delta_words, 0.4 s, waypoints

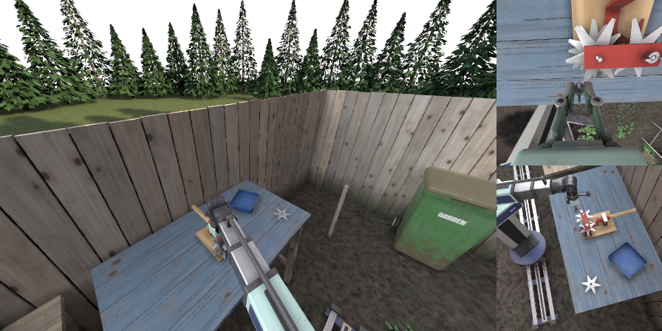R -128 685 501, 0 100 0, 69 0 73, 17. Base. Camera 840, 0 48 88, 100 0 0

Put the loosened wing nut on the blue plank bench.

R right 11 down 88 near 79 tipaway 0 close 17 B500500500
